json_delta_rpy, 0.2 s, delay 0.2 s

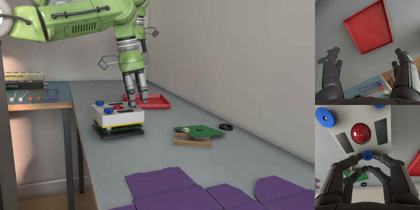R 410 137 91, 18 10 -98, -47 88 0, 19, tips 18 -17 146, 18 18 146, -18 6 145, -18 -5 145. L 298 445 170, 0 0 -100, 0 -100 0, 126, tips 18 74 147, 18 -74 147, -18 -74 147, -18 74 147. Base. Camera 632 -545 270, -22 94 -26, 97 24 4

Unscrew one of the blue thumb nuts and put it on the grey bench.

{"right": {"position": {"x": -6.9, "y": 2.8, "z": 0.1}, "rotation": {"roll": 0.0, "pitch": -0.1, "yaw": 25.8}, "grip": 0.03}}
